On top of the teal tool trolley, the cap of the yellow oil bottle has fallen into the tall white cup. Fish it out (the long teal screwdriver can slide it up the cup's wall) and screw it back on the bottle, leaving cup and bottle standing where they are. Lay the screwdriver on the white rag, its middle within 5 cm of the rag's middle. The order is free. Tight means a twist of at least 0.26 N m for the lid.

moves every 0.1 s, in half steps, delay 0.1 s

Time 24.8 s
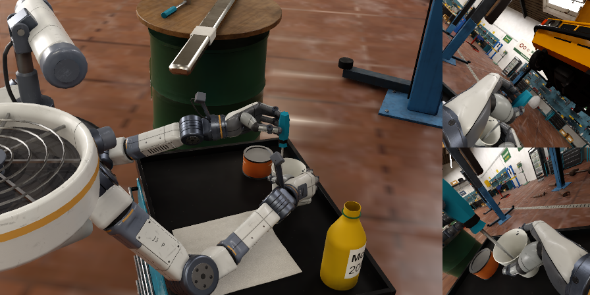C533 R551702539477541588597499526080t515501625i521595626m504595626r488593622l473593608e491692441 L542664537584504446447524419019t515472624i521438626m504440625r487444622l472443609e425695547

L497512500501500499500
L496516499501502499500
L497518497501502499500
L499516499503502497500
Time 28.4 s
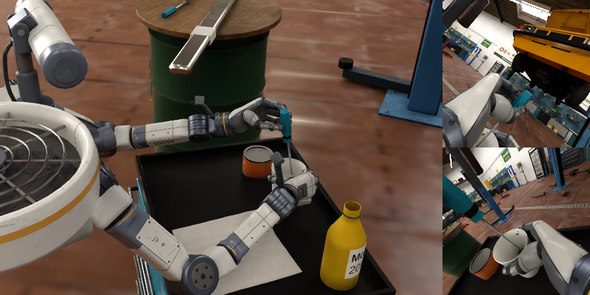C533 R551702539477541588597499526079t515501625i521595626m504595626r487592622l473593608e491692441 L542662538576500435441544432019t515472624i521438626m504440625r487444621l472443609e427688556

L493496496499500501500
L487498493497498503500
L483500489496498502500
L483504489
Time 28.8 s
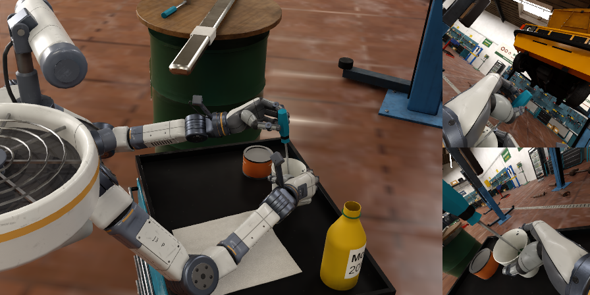C533 R551702539477541588597499526079t515501625i521595626m504595626r487592622l473593608e491692441 L541662536576500435441542431019t515472624i521438626m504440625r487444621l472443609e425689556

L486510489500500500500
L487516490504502498500
L488520492504504496500
L488522492506506494500
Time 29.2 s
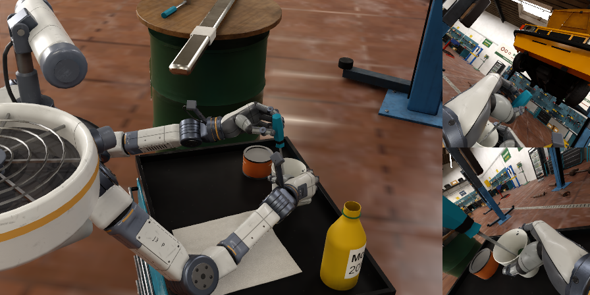C533 R551702539477541588597499526079t515501625i521595626m504595626r487592622l473593608e491692441 L537664534576500435441543432019t515472624i521438626m504440625r487444621l472443609e422692554

L488522492506506494500
L490522493507504496500
L491520495507504496500
L494518494507506493500
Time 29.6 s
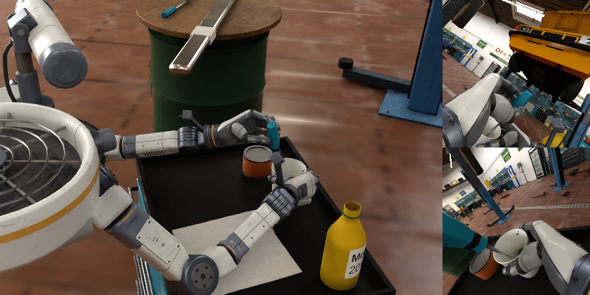C533 R551702539477541588597499526079t515501625i521595626m504595626r487592622l473593608e491692441 L535669532573500432440549436019t515472624i521438626m504440625r487444621l472443609e420694554

L496516496508508491500
L497514497511510491500e507496501
L500512500512510490500e509494503
L503510500511510491500
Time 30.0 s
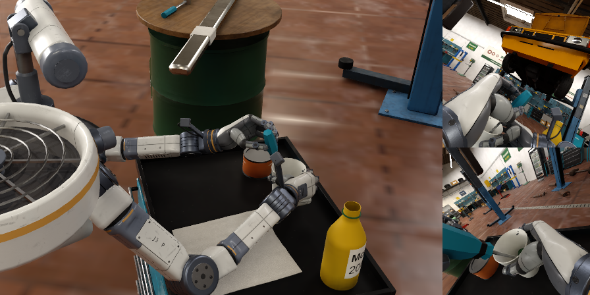C533 R551702539477541588597499526079t515501625i521595626m504595626r487592622l473593608e491693441 L534673532569501427440557444019t515472624i521438626m504440625r487444621l472443609e420694554

L504508501511508491500
L500506500510508493500
L497502497508506494500
L493498496510504496500
